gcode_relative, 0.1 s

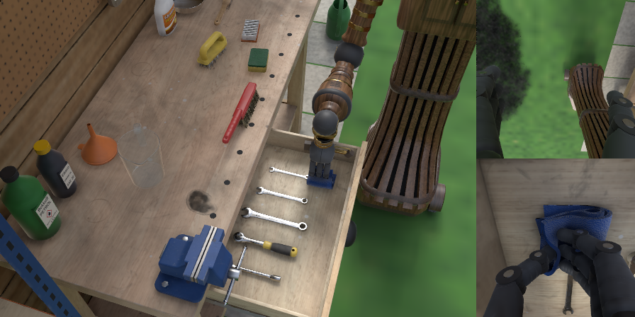R 508 -292 30, -2 1 -100, 100 7 -2, 1, tips 0 -8 146, 23 11 147, 0 10 149, -23 11 146. L 435 370 454, 0 0 -100, 0 -100 0, 126, tips 0 76 145, 23 -74 147, 0 -74 147, -23 -74 147. Camera 1517 -176 1350, -58 -23 -78, -32 95 -5

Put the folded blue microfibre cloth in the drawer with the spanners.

T1 G91 G1 X0.0 Y0.0 Z0.0 A0.0 B0.0 C0.0 S16.7
T1 M100 (thumb) 0.0 -10.0 -1.0
T1 M100 (index) 0.0 8.6 -0.2
T1 M100 (middle) 0.0 10.0 -1.0
T1 M100 (ring) 0.0 8.5 -0.2
